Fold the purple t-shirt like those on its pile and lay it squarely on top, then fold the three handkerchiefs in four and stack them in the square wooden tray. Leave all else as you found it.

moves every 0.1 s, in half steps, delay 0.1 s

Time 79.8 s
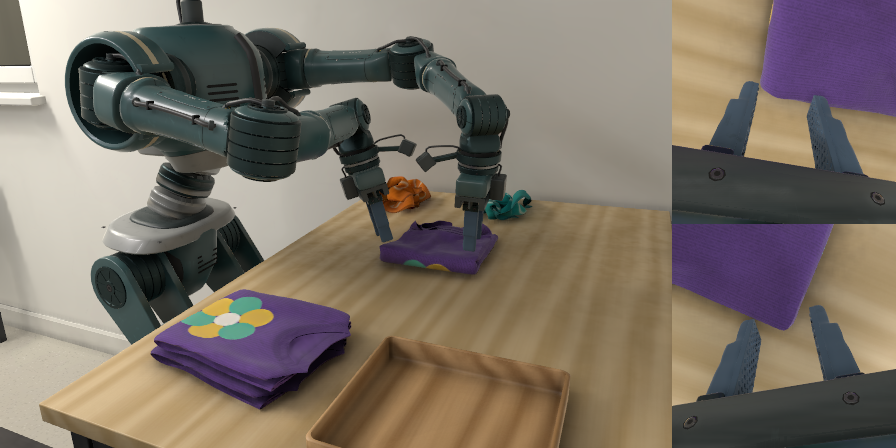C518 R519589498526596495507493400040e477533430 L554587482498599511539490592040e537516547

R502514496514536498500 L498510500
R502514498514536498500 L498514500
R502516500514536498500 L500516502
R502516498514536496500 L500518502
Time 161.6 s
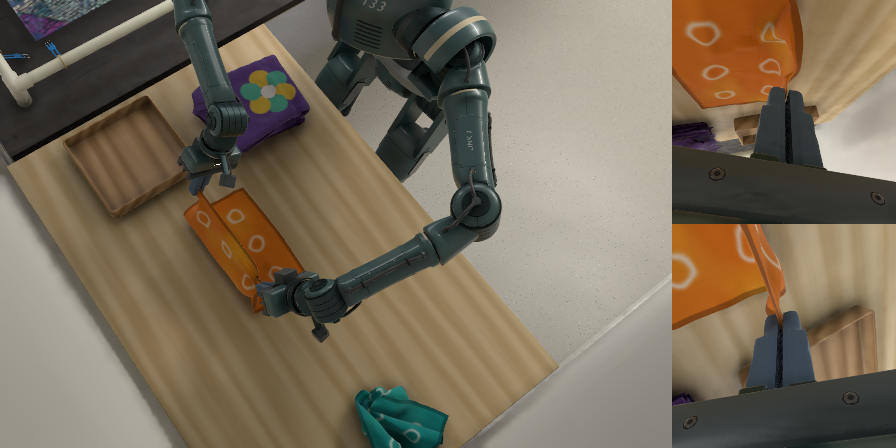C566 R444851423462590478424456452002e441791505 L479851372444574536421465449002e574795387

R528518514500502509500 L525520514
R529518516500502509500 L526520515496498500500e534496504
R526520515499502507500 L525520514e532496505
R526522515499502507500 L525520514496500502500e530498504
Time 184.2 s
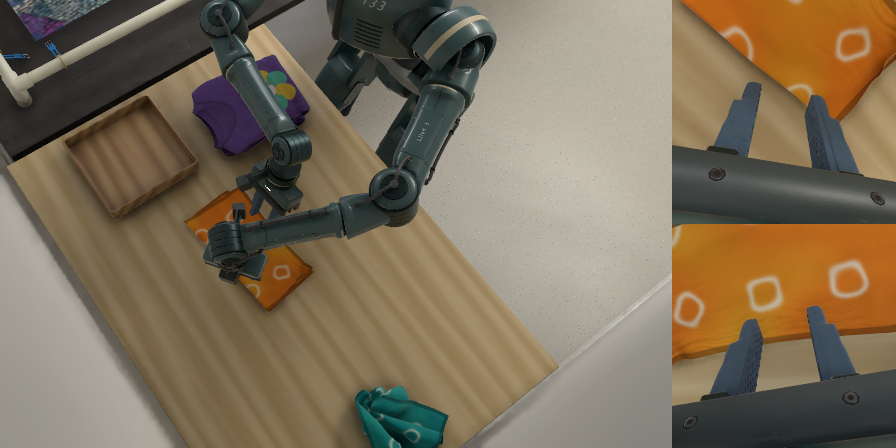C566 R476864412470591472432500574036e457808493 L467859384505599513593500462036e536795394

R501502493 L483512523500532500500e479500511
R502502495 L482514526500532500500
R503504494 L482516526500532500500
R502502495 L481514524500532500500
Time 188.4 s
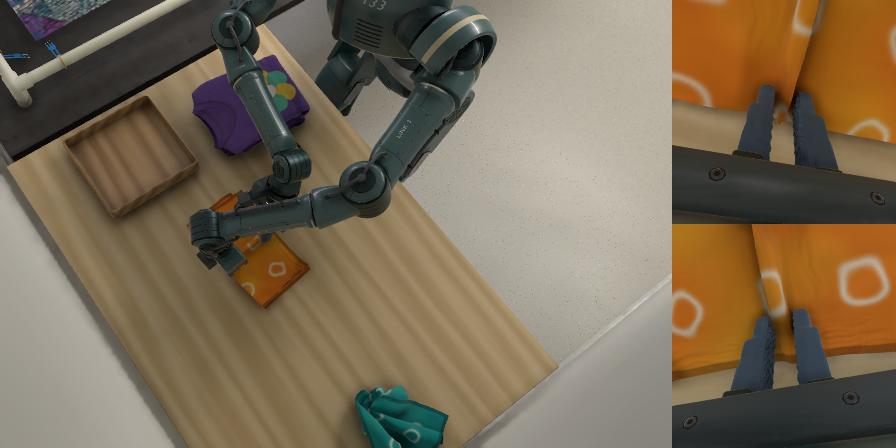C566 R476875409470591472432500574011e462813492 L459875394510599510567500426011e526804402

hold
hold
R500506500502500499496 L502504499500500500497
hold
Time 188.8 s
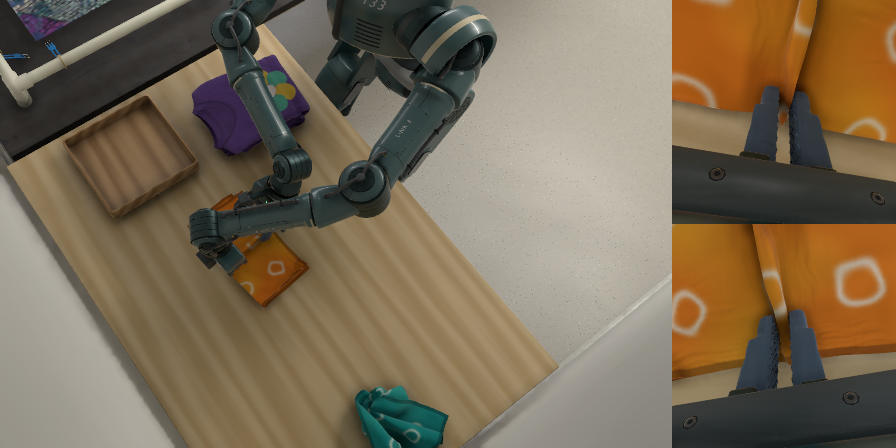C566 R476875409470591472432500574009e462813492 L459875394510599509567500426006e526804401

hold
R500506500500500500495 L500504500500500500495
R500506500500500500495
hold
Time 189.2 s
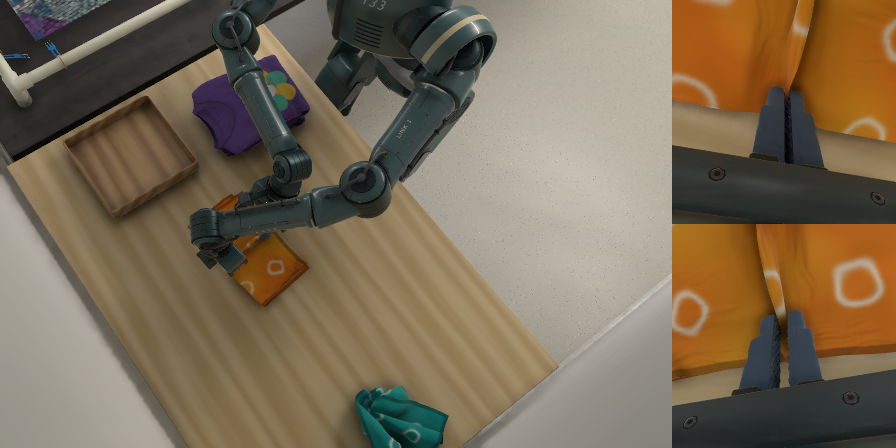C566 R476875409469591472432500574008e462813492 L459875394510599509567500426003e526804401

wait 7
R500490500 L500488500
R501474502501502497500 L499474498
R500462500 L499462498e503474494
R501460502500502500500 L500460500502502499500
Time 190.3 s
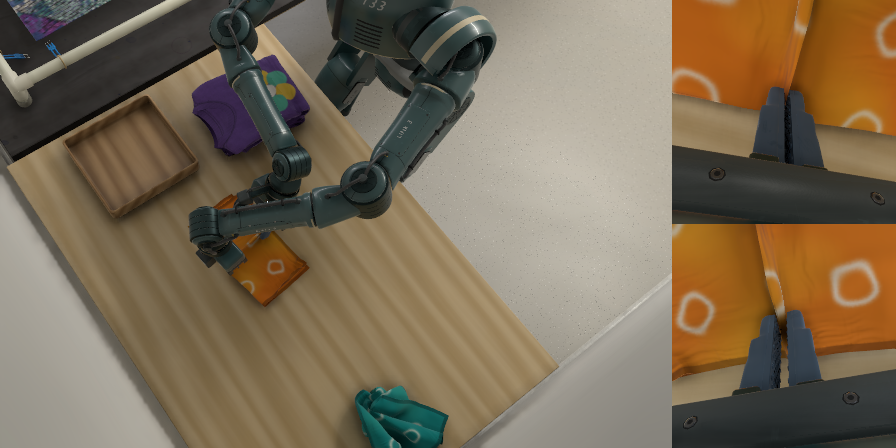C566 R476871409470591473433500574007e461811492 L459871394510599509567500426003e526801400

R500458500 L500458500
R500458500500502500500 L500458500500502500500
R500456500 L499456498
R501456502 L499456498
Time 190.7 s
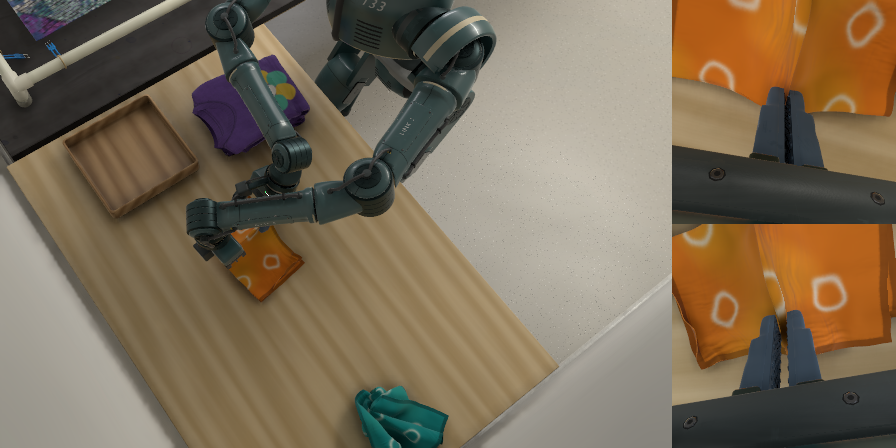C566 R476862409470591473434500575007e459806491 L459861394510599509566500425003e527796399

R501452502 L498452501
R501446502500498500500 L498446501500498500500
R499440503 L498440501500496500500
R500438504500496500500 L498438501500496500500e503462501
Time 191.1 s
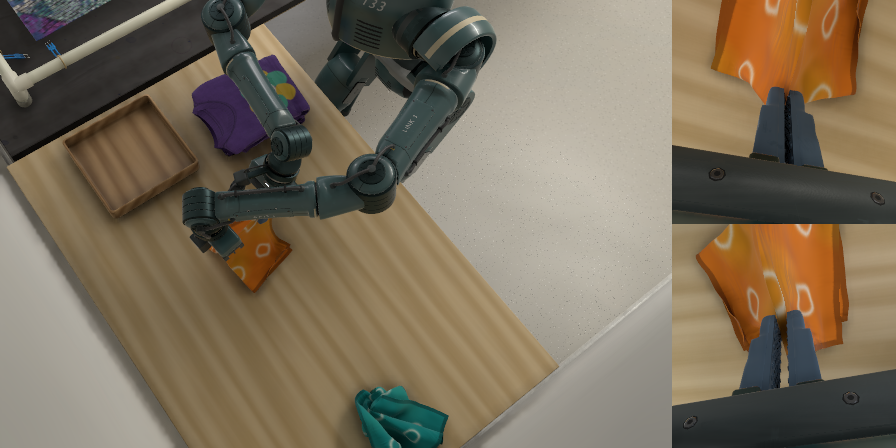C566 R476850409470591472433501574007e457800491 L459850394510599509567500426003e528791399

R498440505 L498440501500496500500e501464502
R497442506502496499500 L496442502500496500500
R495454507502496499500 L497454504500496500500
R493466508500494500500 L496464505498494501500
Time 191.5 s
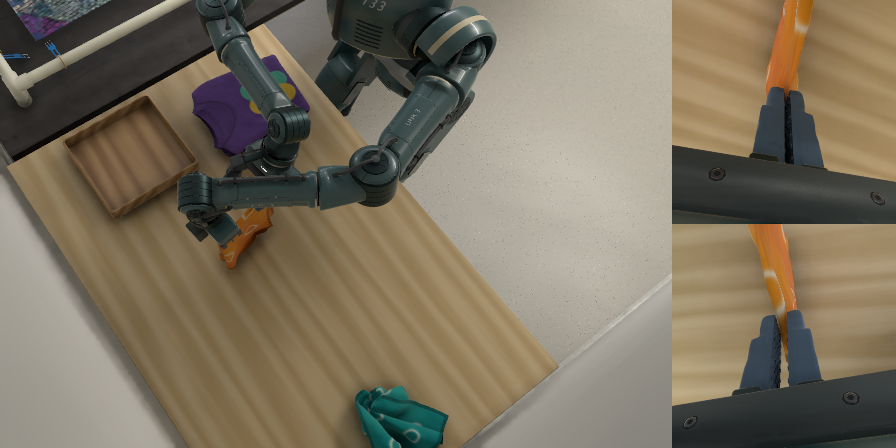C566 R475838410471591472431500572007e456794492 L459838395510599510569500428003e528785399

R491474512499488503500 L494476506499486503500
R486482517498478505500 L490482507498478505500
R478488523499474507500 L486486512498474508500
R471488527499474507500 L482488517498474508500
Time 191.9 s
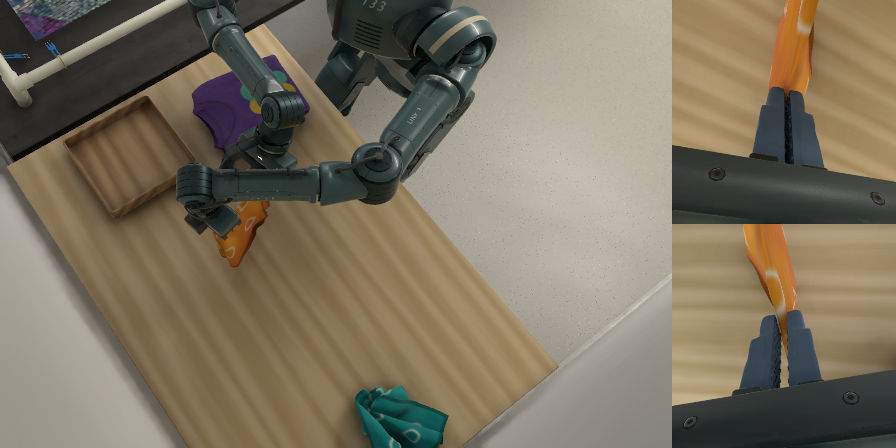C566 R472834414472590467422498562007e449792497 L457834397506599510578502438003e529783399

R465488532499474507500 L479490520499472507500
R460490535498474505500 L477490524499472507500
R453490539498474505500 L473492526497472506500
R450492543499472507500 L470492528497474506500e490486510
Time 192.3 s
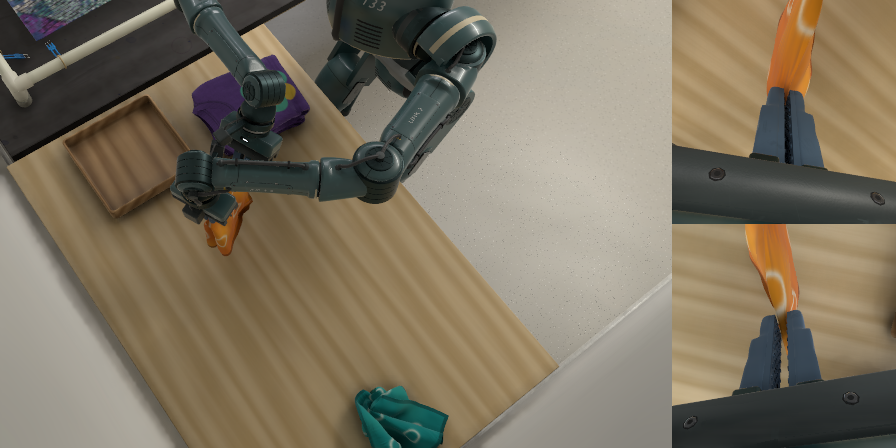C566 R463832421475588460411495545007e439792507 L452831402499600509589505455003e528783400

R449492544499474507500 L469494530498474508500
R446492543499474507500 L469494530498472508500
R446494543498474505500 L468496529497472506500
R446496543498474505500 L468496529497472506500
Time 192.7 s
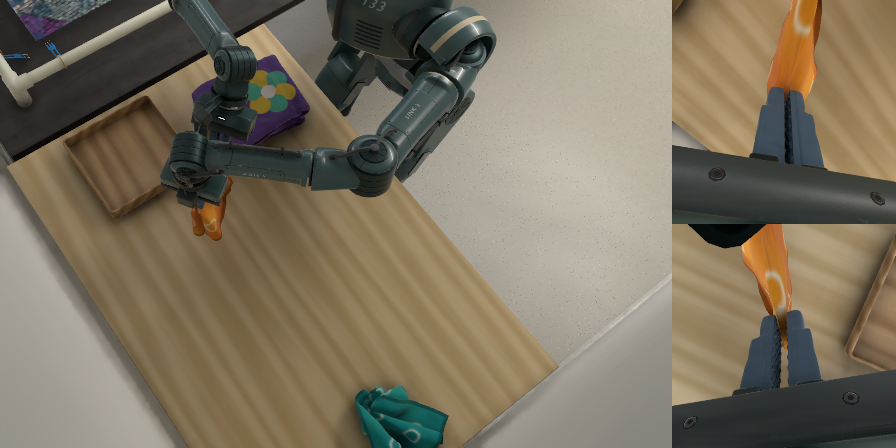C566 R451830430479587454404491527007e430792522 L445830409492599507596509473003e525781402

R447498540499474507500 L470498528497472506500
R449498536499474507500 L470500525498472508500
R449500532500474509500 L469500526499474510500
R446500531501476511500 L467500527499476512500
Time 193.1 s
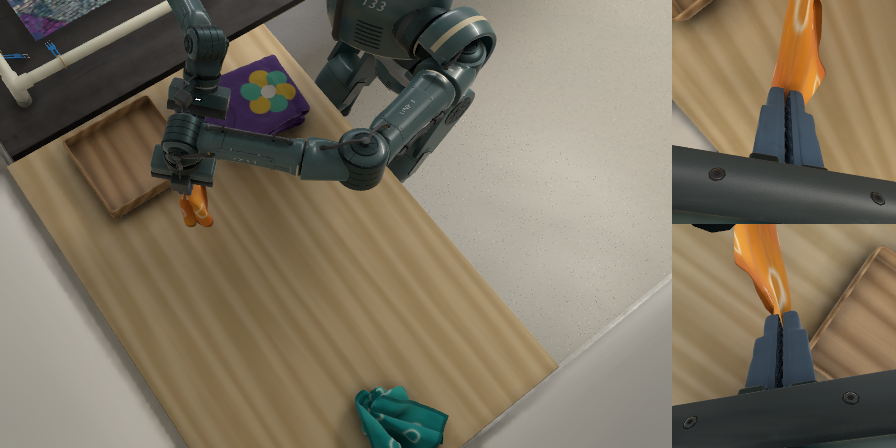C566 R440830437484585450401486508002e425794535 L439830415486599503599514492003e521780405

R444500530500478513500 L465502528500478513500
R440500528500478513500 L463502529500476513500e484496513
R436500525502476512500 L461500528500476513500e482494517
R432500525500476513500 L458500527500476513500e476496520
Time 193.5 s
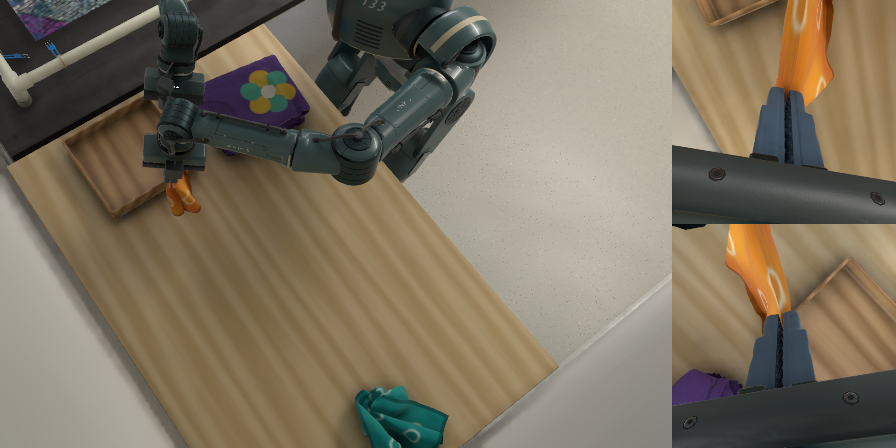C566 R428830443485584447403477490002e423794545 L431830421476597500597524509003e518780407

R432500525500478513500 L456502528500476513500e477500521
R434500524501478515500 L457500530500476513500e478498523
R434500522501478515500 L459500529500478513500
R434498522500478513500 L458500527500478513500
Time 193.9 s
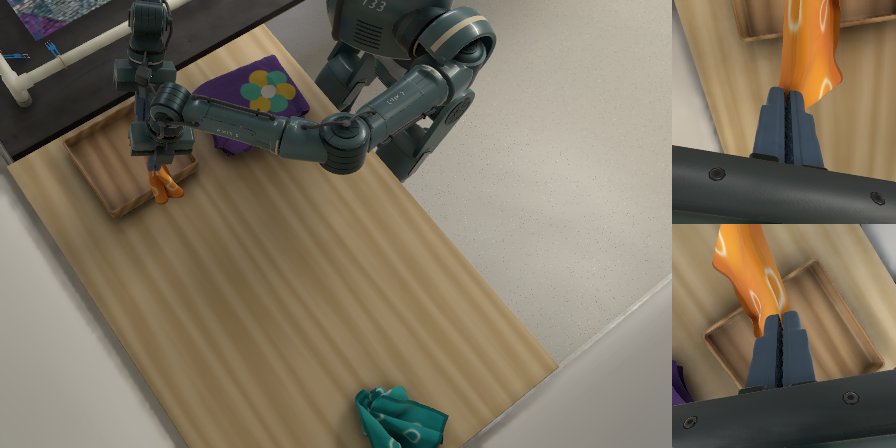C566 R413830448486582445409467474002e422795553 L422830428467594496591533526003e513780412

R438500520502476512500 L459500525500476513500
R442500520502476512500 L462500523499476512500
R449500516500478513500 L466502521499476512500
R454500516501478515500 L468502517500478513500
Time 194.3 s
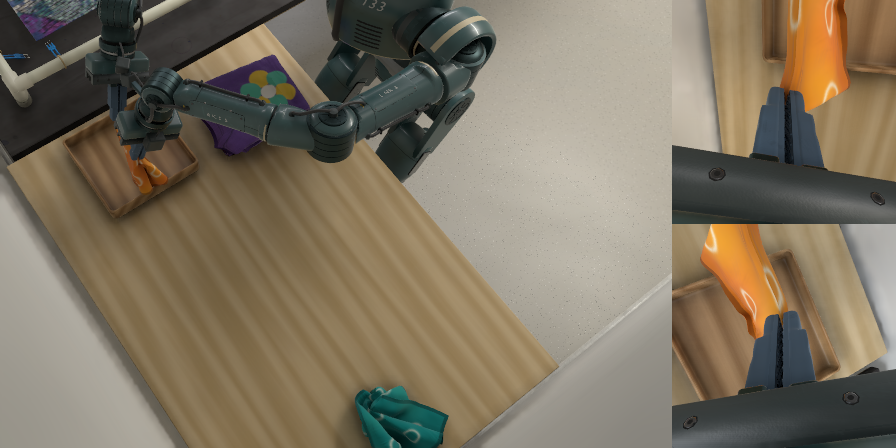C566 R401830452488581443418460459002e422796556 L413830433460591490582540541003e508780418

R461500512501478515500 L474500514500478513500
R469498510500478513500 L478500510499478512500
R478500510500486509500 L483502507499486507500
R486500508 L488502504499494503500
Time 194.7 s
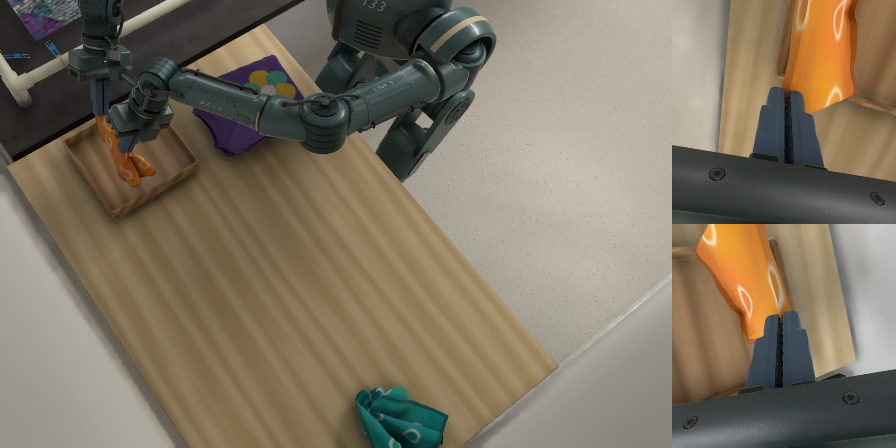C566 R395830454490581442429453448002e422797557 L408830436454588484571547552003e505780422

R493500504
L501500497
hold
hold
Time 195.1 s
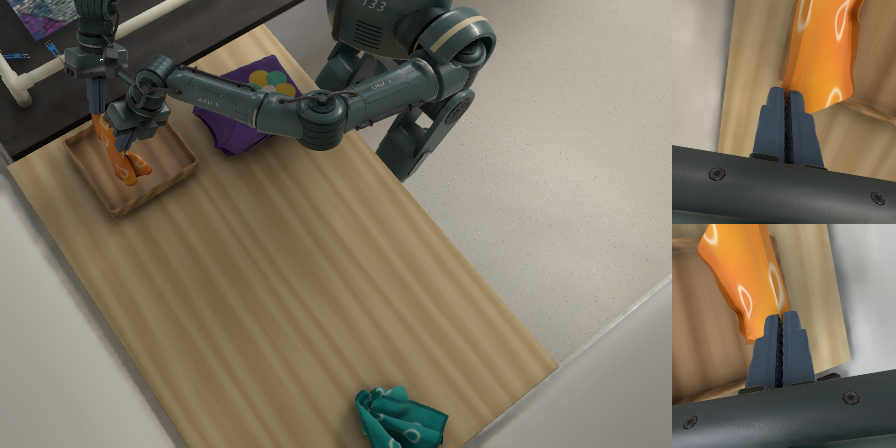C566 R394830454490580442429453447002e422797557 L407830436454587484571547553003e505780423

hold
hold
hold
hold
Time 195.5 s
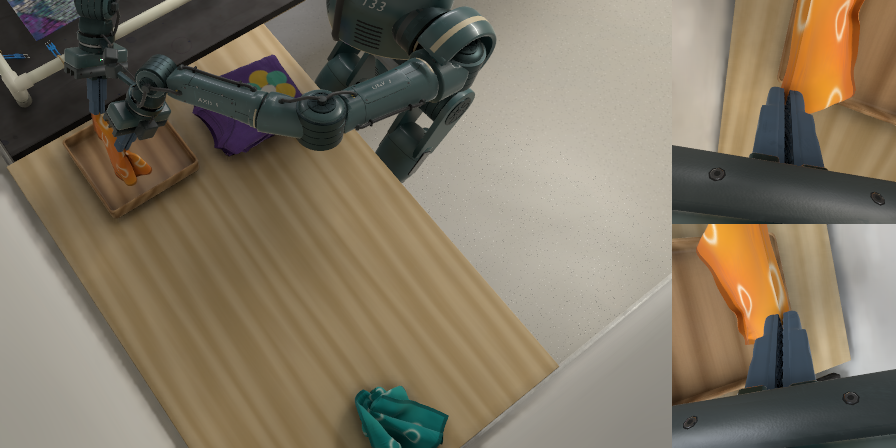C566 R394830454490580442429453448002e422797557 L407830436454587484571547553003e505780423

hold
hold
hold
hold
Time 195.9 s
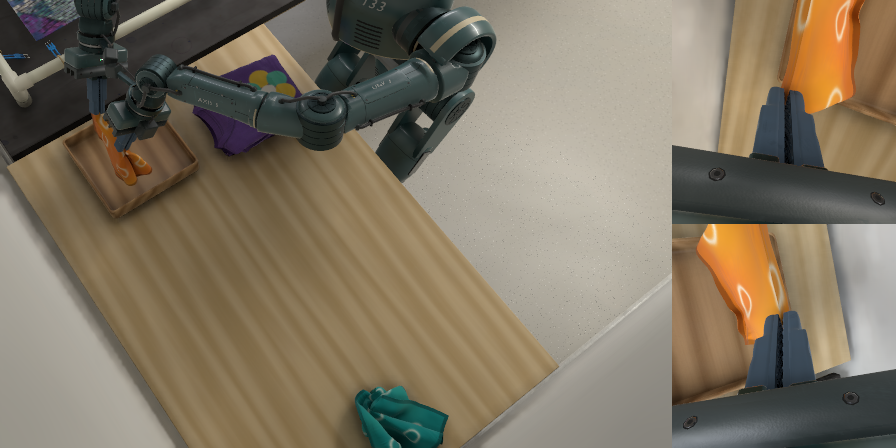C566 R394830454490580442429453448002e422797557 L407830436454587484571547553003e505780423

hold
R470502491497500504500 L474502485496500505500
R444502480494500510500 L446504475494502510500
R436506478492502511500 L438508474493502513500
R442508481493502513500 L444510476493502513500
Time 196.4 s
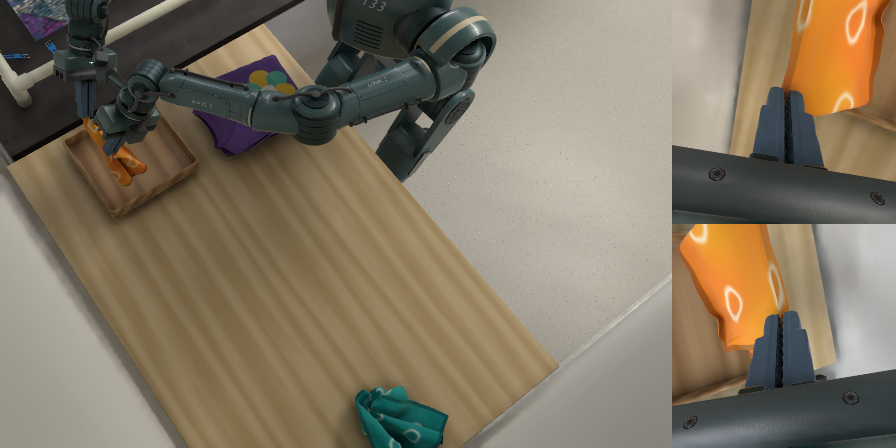C566 R385831451486578438432448449002e422798553 L398830433449584482568553551003e501784429

R451508485493502513500 L455510479493502513500
R458510486491502514500 L463512481491502514500
R470514491491500512500 L474514485491502514500e496506509
R484516495492500511500 L485518490492500511500e503508496
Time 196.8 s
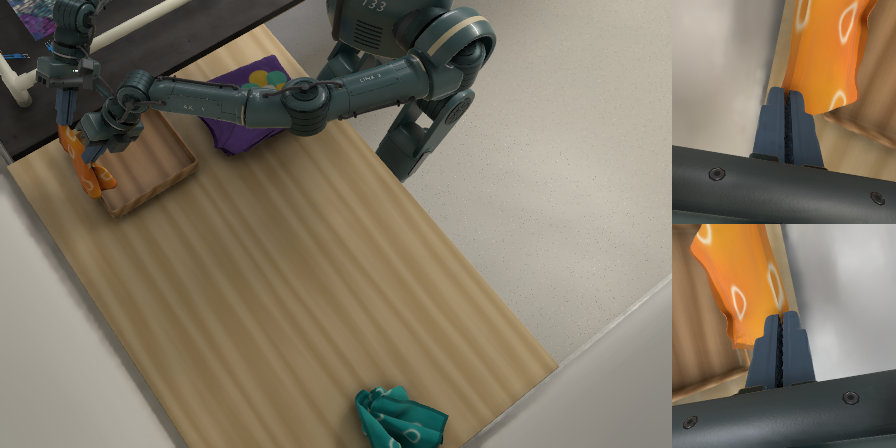C566 R376833448480572434436439453002e423800550 L390833430440578479563561547003e498788435

R493522499495502507500 L494524494495500507500e504514491
R498532501 L503534496e502512492
R502540504 L505540497e501518493
R503538505 L508540498e501518490
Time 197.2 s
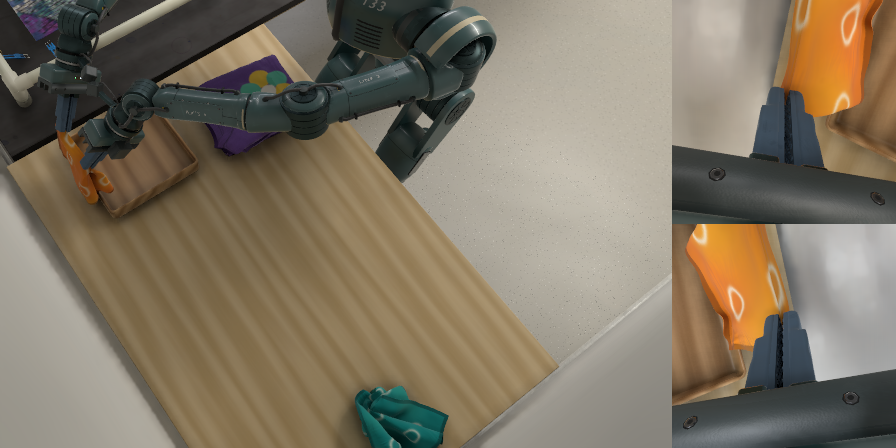C566 R376839448477570432438436454002e423803552 L389839430437575478561565546003e498791433

R508536507502500499500 L513538502501500497500e501514490
R512530509504500498500 L516530505503500496500
R517524514503502496500 L520526507502500495500
R520522516503502496500 L524524510502500495500
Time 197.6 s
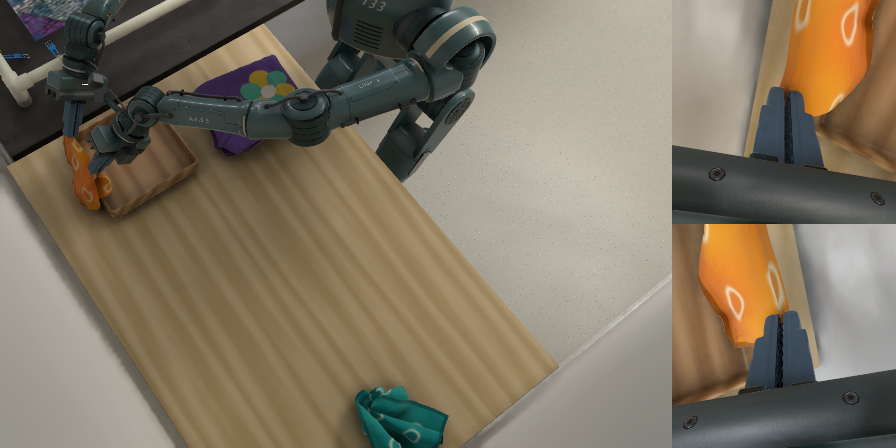C566 R378846449478571433437437454002e423806554 L392845432439576479562563546003e499793431

R521522518504500495500 L525524512503500494500
R523522517506500494500 L525524512505500493500
R523522517505502493500 L525524512504500491500
R523522517505502493500 L527522513504500491500
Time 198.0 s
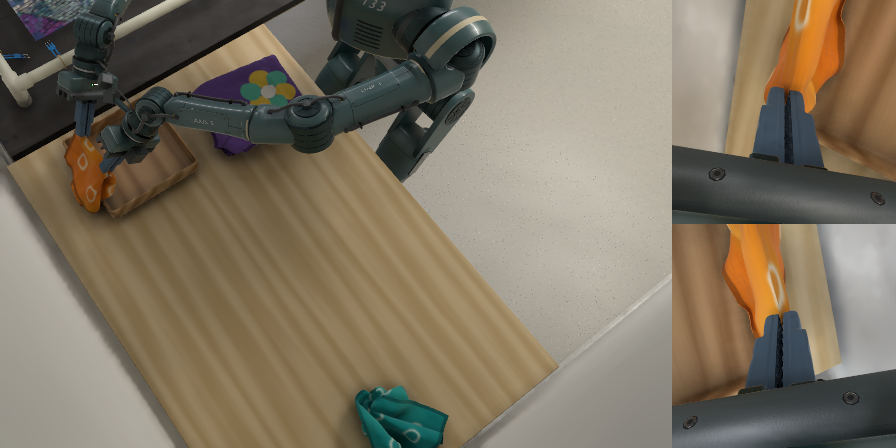C566 R383850453481574435435441452002e423807558 L396850435442579482565559548003e500793428

R524520519505500493500 L528522514504500491500
R527520520506500494500 L528522514503498494500
R527522520506500494500 L528522514503498494500
R526522518507500492500 L527522513504500491500
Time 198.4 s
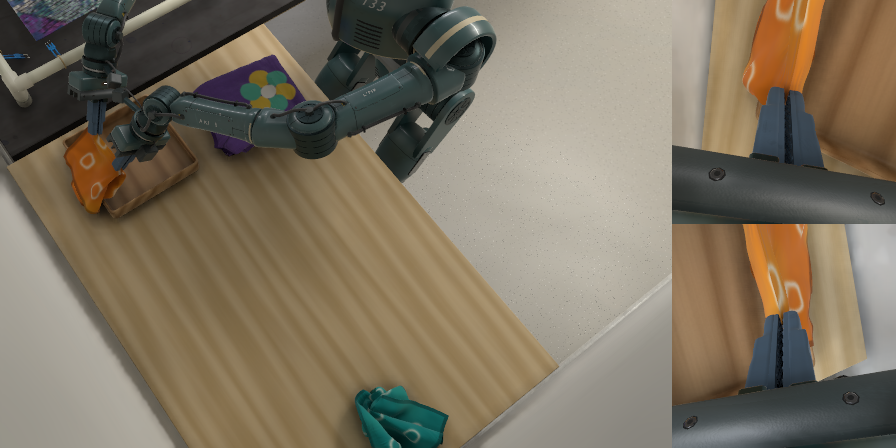C566 R388854457485577438433446450002e424808561 L401854439446582484567554550003e502794426

R526522518507500492500 L527522513504500491500e504500491
R524520519505502493500e501498515 L526522515505500493500e504498491
R524520519505502493500 L526522515505500493500
R526518518505500493500 L528522514504500491500
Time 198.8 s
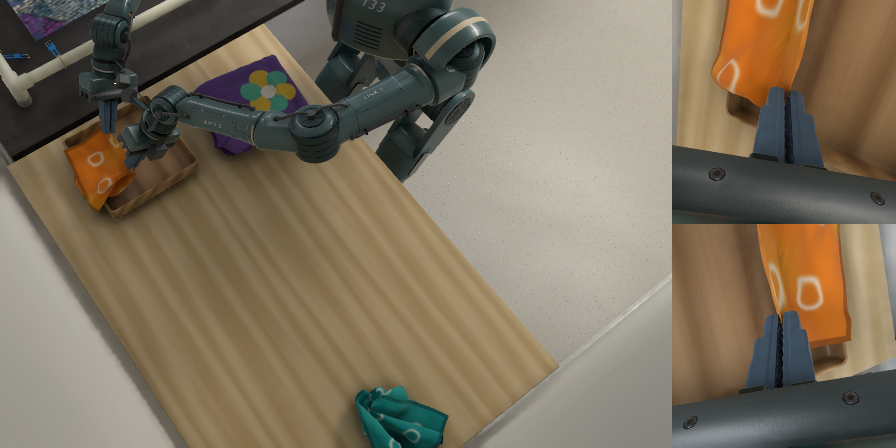C566 R393858461489580441429452448002e424808564 L406858443450586488570549552003e503794424

R527524520505500493500 L528524514504500491500
R524522519505500493500 L526522515504500491500
R526522518506500494500 L526522515505500493500
R523522517506502494500 L525522514505500493500
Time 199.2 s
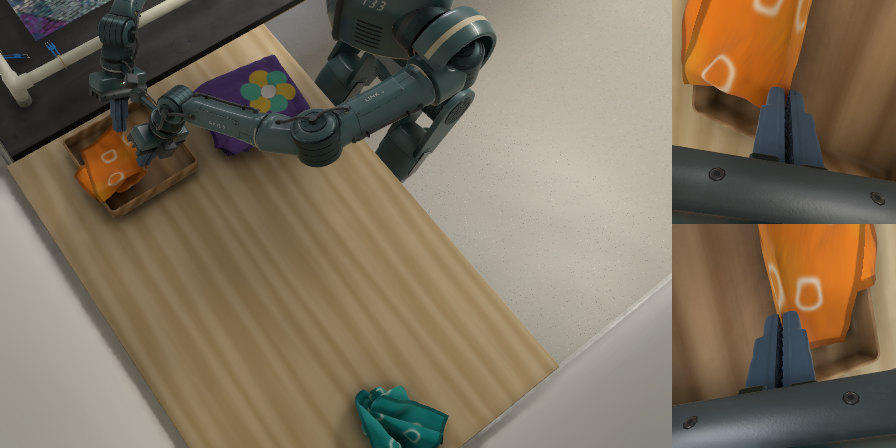C566 R398863464493582444428457446002e425809567 L412863447454588491572543554003e504796423

R522522515507502492500 L525522512504500491500
R522522515507500492500 L523522513504500491500
R522522515507500492500 L523522513504500491500
R522522515507500492500 L523522513507500492500
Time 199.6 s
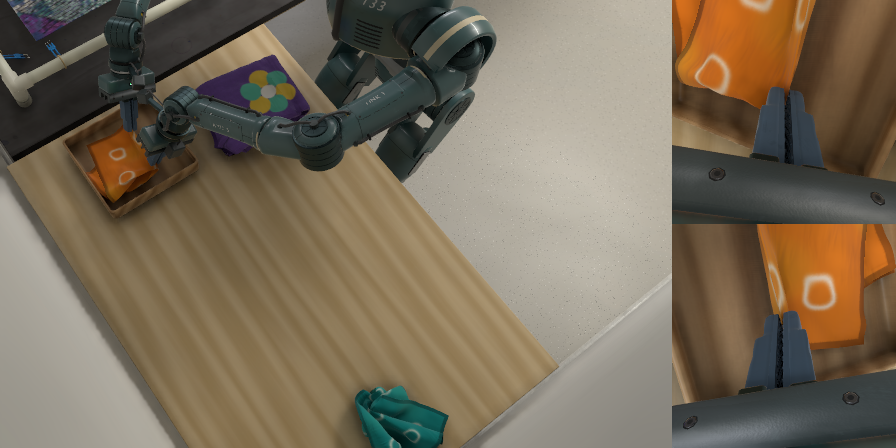C566 R403868468497585447425463445002e425810568 L416867450459591494575537555003e504798422

R520522516507500492500 L522522511507500492500
R519520515505500493500 L519522510504500491500
R512512509 L513514507
R505506504 L507506501
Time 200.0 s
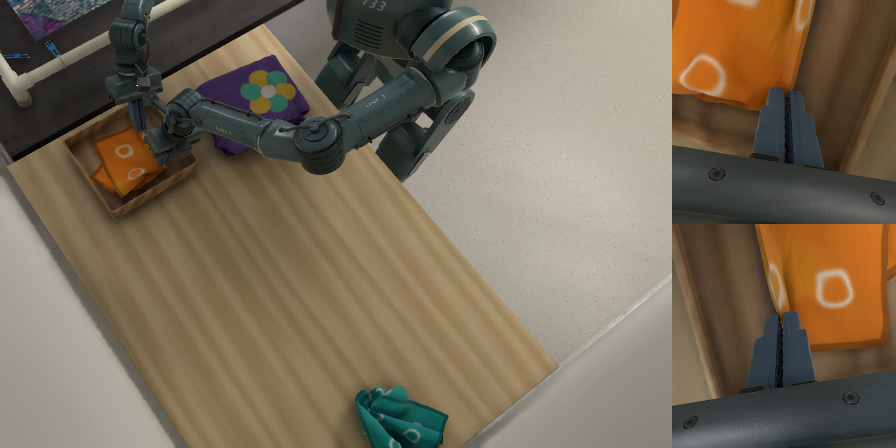C566 R406871470501587450424468443002e426811569 L419871452464593497576531557003e505800422

R501502502502502499500 Le498492501
hold
hold
L504502498500500500510
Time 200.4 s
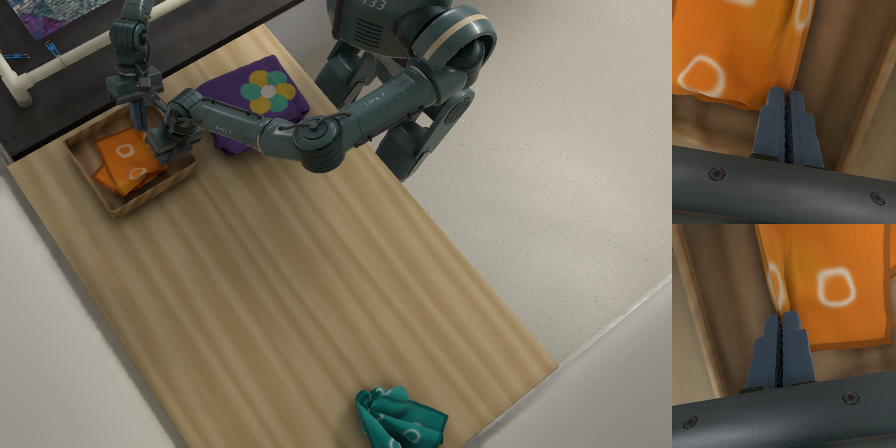C566 R406871470501587450424469444002e426811569 L420871452464593497576531557003e505799422

L503502496500500500508
L501500497499500498514
hold
hold
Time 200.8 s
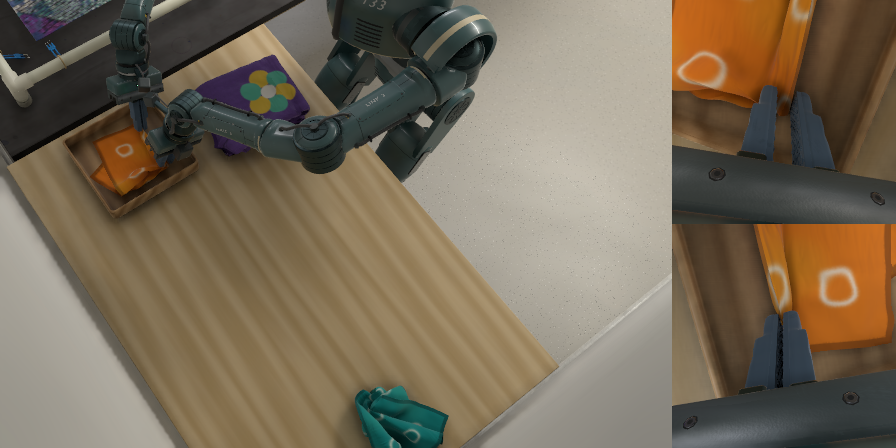C566 R406872471501587450423469444002e426811569 L420871452464593497576531557020e505799422

hold
hold
L502494499502500499500
L507482496504500500505
L512466493504502500500
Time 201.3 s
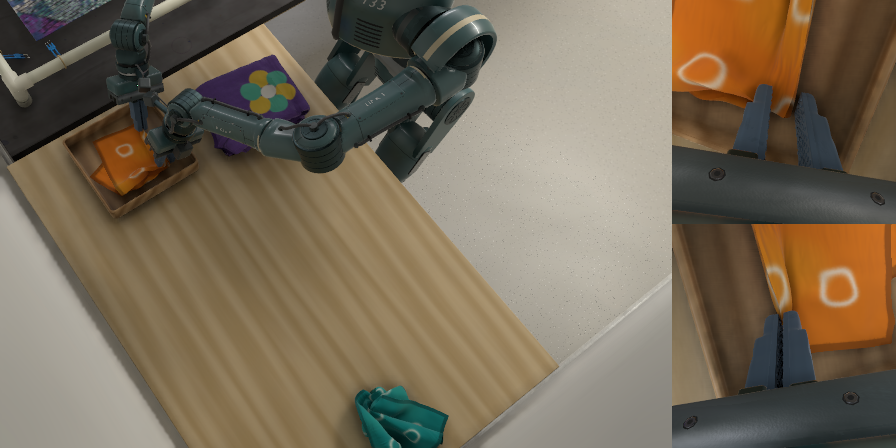C566 R406872471501587451423469444002e426811569 L420871452465593497576531557020e505799422

L518450488504502500505
L524440485504502500500
L529434482506500499500
R501492497 L533438480506500499500
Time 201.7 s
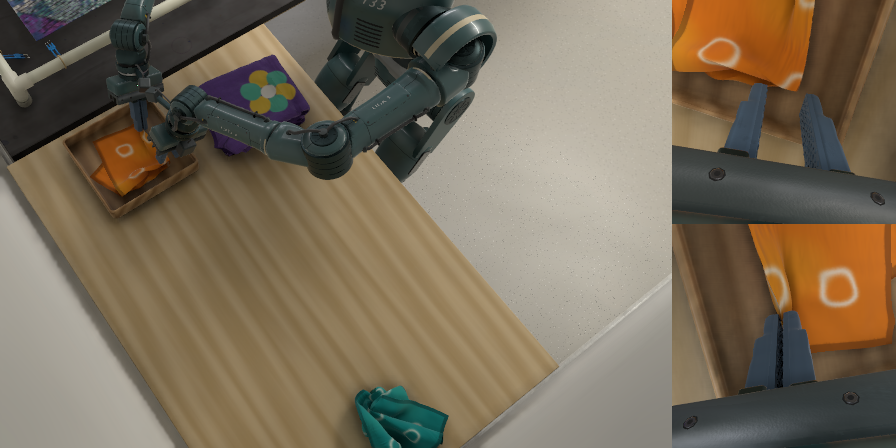C566 R406871470501587450423469444002e426811569 L424861450464593501577529557028e509794415

R501482497497498499500 L534446479505500497500e536468465
R502464495496498497500 L537458476504496495500e534468470
R501446493496498497500e496480505 L539468472504490495503
R501428488496498497500 L545474465505484493500
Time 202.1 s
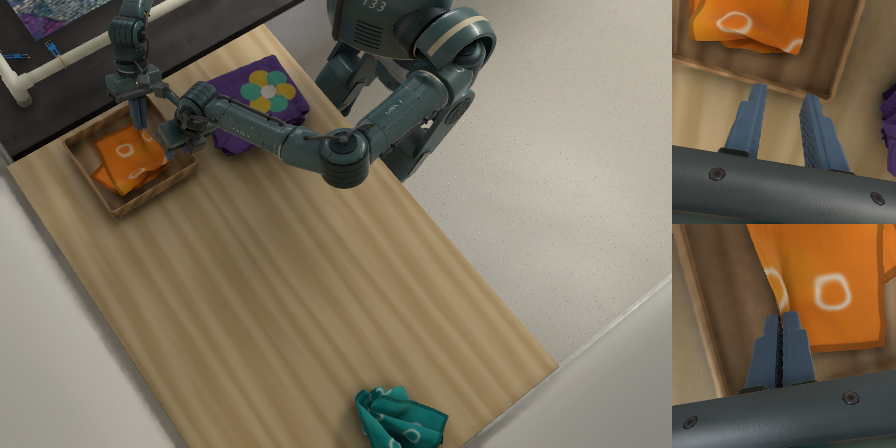C566 R406866470503586449424469444002e425809570 L432849444466594504576525560028e518786406

R504418486496498497500 L551476456507482492500
R507420487498498496500 L558478451507482492500
R507418487496498497500 L561478444505482493500
R510420485495500496500 L566480442505482493500
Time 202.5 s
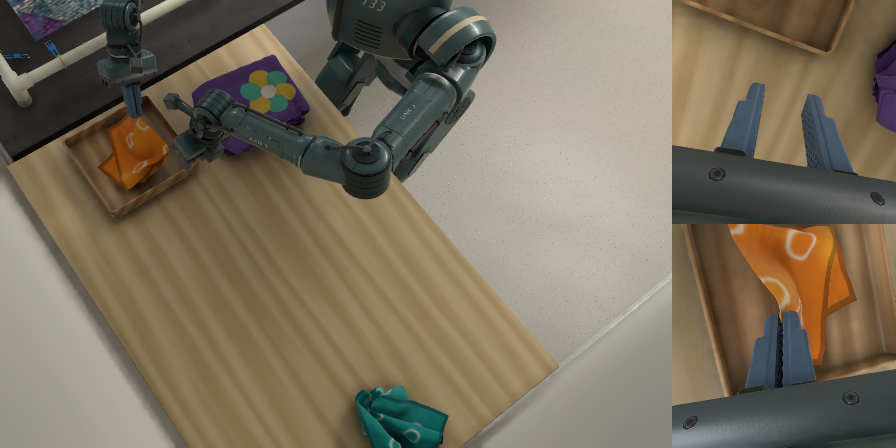C566 R407849467505585447424469443002e424803569 L444843435470595504569518570031e529783399

R515424485496502493500 L571482437505482493500
R518424483496502493500 L573482433505484493500
R525420482494502494500 L575482432506484490500e578490472
R530416479495500496500 L574486435506482490500e576490477
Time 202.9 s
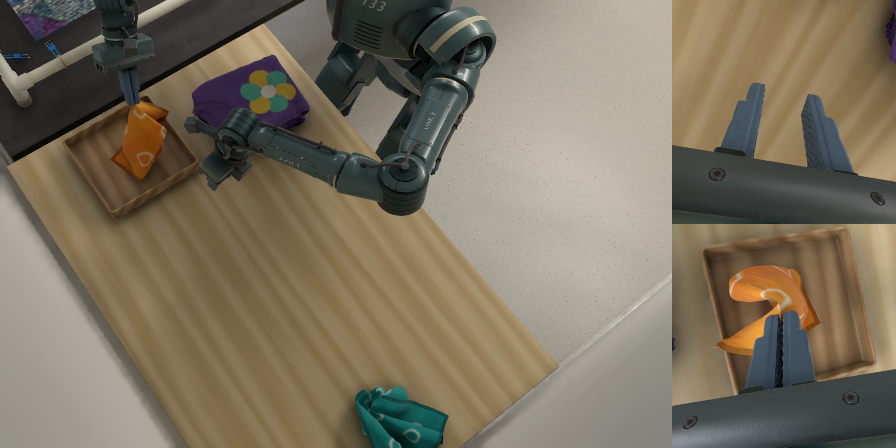C566 R410832464508583444422470445002e423798567 L459839421475597505560512579031e546782392

R534414479495500496500 L572488436505482493500e572496482
R538416477494502494500 L572490439505482493500e574498485
R541418475496502493500 L571492441504482491500
R543424475496502493500 L564494445504482491500
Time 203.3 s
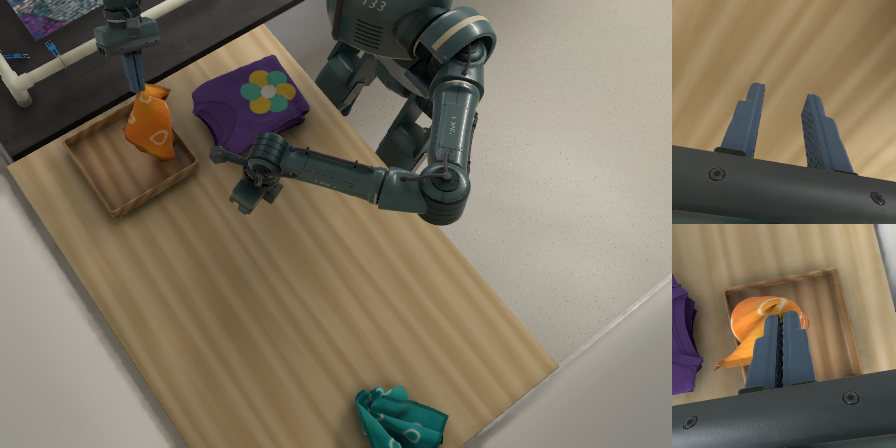C566 R418814459510580441420472447002e422791562 L475837408480598505549505587031e561781388

R543428475494502494500 L559496450507482492500
R546438475494502494500 L556498456505480493500
R548444474494502494500 L554500462502476495500
R548452472497502495500e503470471 L553500463500472496500
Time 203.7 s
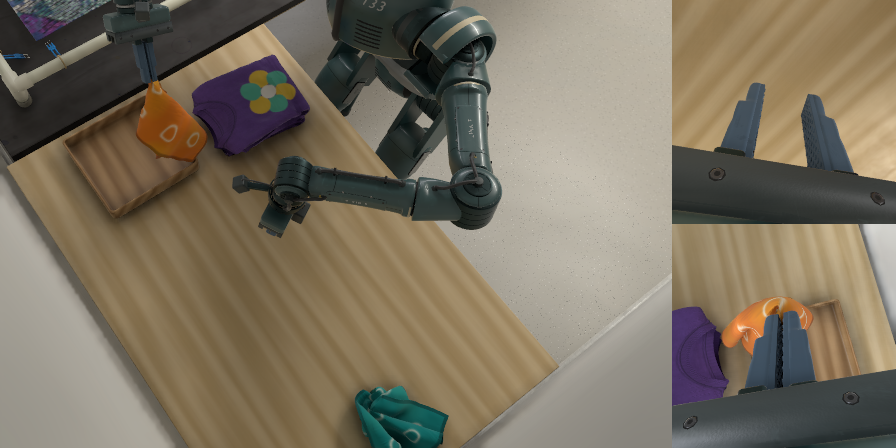C566 R427799454513578438418474449002e422786556 L487836397484598507536500593031e573783388

R552460470497502495500e504470469 L554500462500470496500
R559464466497502495500 L554500462499470498500
R568464461497502495500 L555500463499472498500
R577464457497502495500 L555500463500472496500
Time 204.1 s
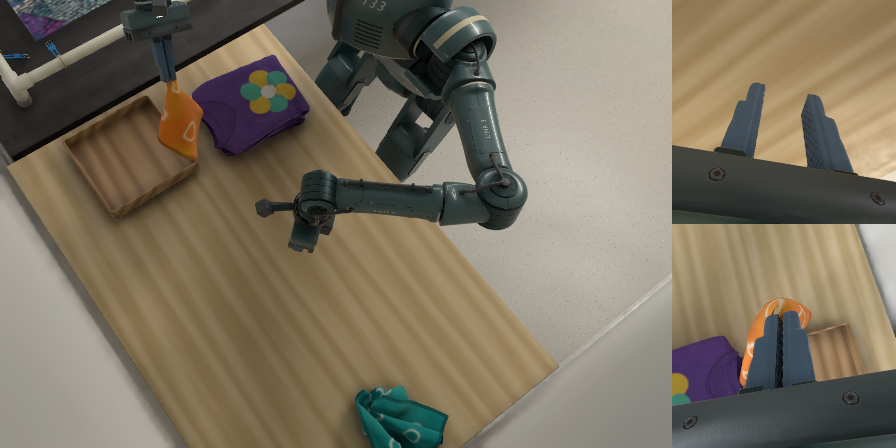C566 R439791447515576437416476451002e423780548 L499836389485599503515499599031e584784389

R579466457497502495500 L554500464500470496500
R579470457497502495500 L551500468501470497500
R581472456497502495500 L548500472501472497500
R579474457497502495500 L545500474500472496500
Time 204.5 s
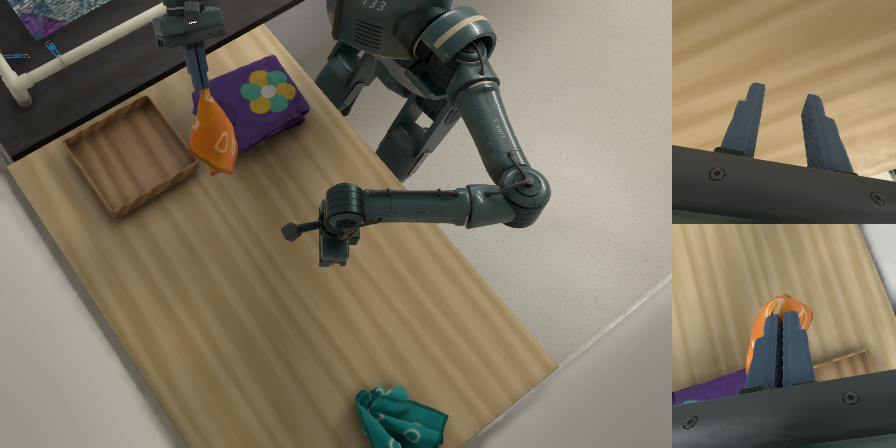C566 R457784438517574435414478453002e427774537 L510836382487599500493499600031e593786391

R572476461497502495500 L539500475500470496500
R563478466497502495500 L533500478501470497500
R555482471497502495500 L529500482499472498500
R540488478497502495500 L521500489498472496500
